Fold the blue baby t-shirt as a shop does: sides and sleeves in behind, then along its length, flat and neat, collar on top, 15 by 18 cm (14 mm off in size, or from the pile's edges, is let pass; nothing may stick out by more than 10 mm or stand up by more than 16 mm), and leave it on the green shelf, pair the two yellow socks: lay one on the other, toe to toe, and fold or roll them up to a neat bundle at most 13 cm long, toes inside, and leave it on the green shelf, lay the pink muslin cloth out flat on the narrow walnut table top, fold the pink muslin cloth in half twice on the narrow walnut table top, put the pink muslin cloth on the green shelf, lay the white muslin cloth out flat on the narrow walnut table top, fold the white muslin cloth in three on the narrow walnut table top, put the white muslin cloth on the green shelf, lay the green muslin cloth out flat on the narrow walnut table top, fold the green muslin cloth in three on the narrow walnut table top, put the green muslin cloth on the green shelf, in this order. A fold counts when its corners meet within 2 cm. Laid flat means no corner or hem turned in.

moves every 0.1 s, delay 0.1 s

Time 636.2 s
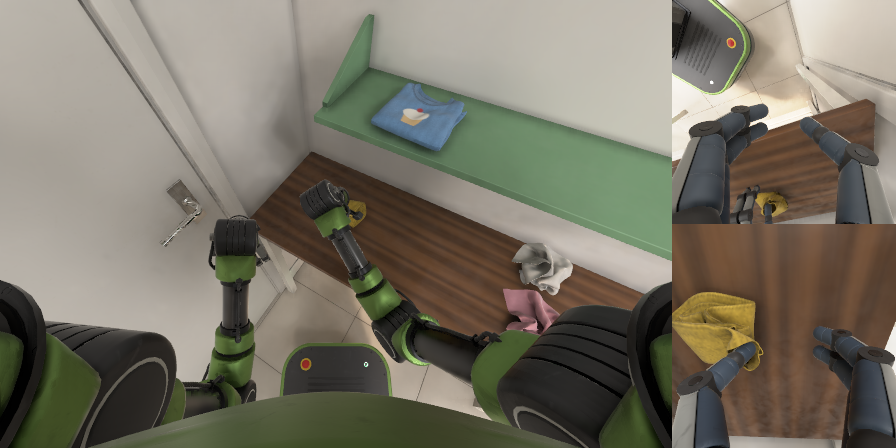C559 R502677354502600504453505412063t500460646i512539647m488539647e538655270 L445669326504600507445496583034t500526645i512475646m488475646e446661236

hold
hold
hold
R500499498
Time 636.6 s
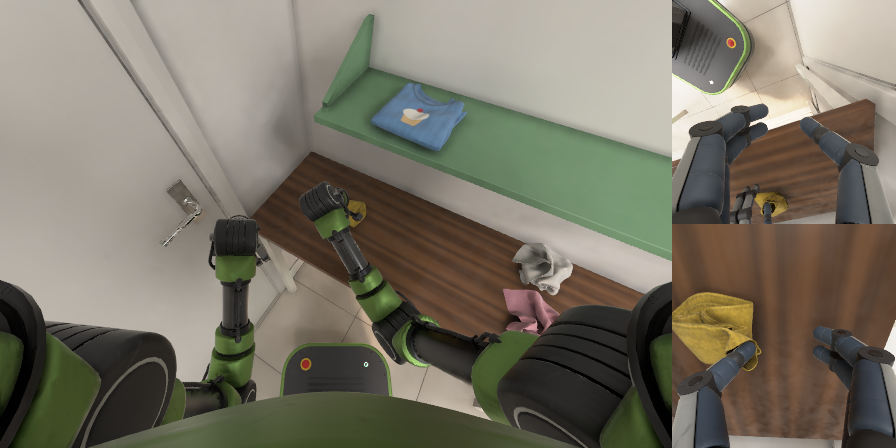C559 R502677354502600505453506412063t500460646i512539647m488539647e538656270 L445669326504600507445496583034t500526645i512475646m488475646e446661236

R499499497
R498499496
R498498495
R497497494
R496495493
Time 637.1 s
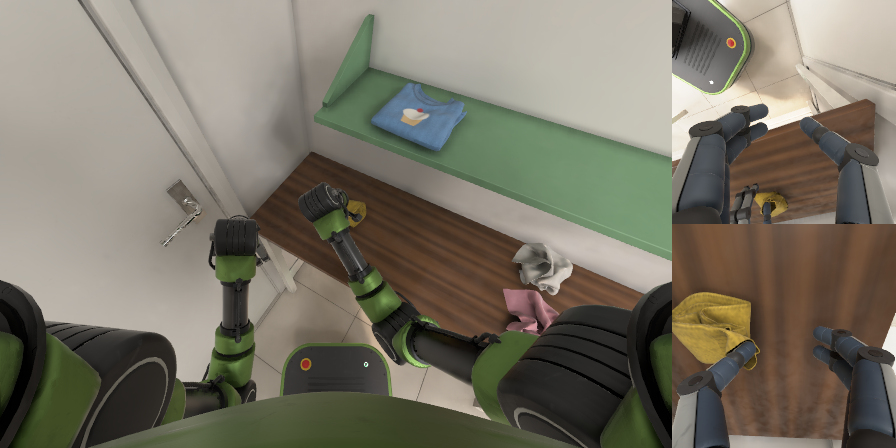C559 R501677353502600505453506412063t500460646i512539647m488539647e538656269 L445669326504600507445496583034t500526645i512475646m488475646e446661236

R496493492
R496491491501500499500
R497490492
R498489493501500499500
